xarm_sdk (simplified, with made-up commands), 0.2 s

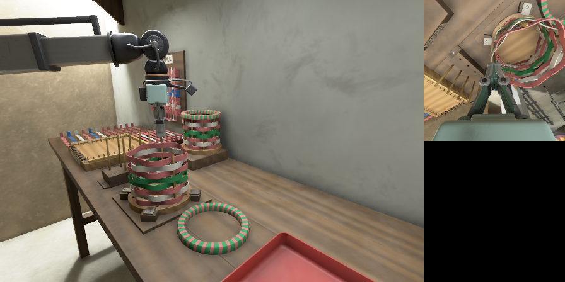R 665 -345 176, 0 0 -100, -59 -81 0, 0. Base. Camera 364 -893 327, 65 71 -28, 74 -67 0
arm.set_servo_cartesian([665.0, -344.9, 175.7, -180.0, -0.3, -35.9])
arm.set_gripper_position(0)
base.move(0.0, 0.0, 0.0)

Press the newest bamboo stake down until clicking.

arm.set_servo_cartesian([664.5, -345.7, 160.2, -180.0, -0.1, -35.9])
base.move(-0.1, 0.0, 0.0)
